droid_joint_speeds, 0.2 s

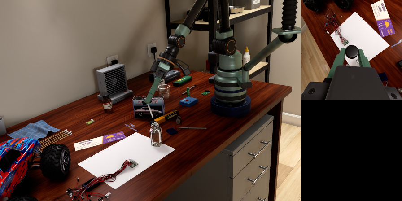R joints -34 -3 137 7 39, 358 246 181, 52 36 -77, 4 -92 -40, 32. Camera 330 1214 579, 2 -92 -38, -99 2 -10

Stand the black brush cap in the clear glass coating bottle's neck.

[-0.07, -0.01, 0.02, 0.04, -1.58, 0.74]
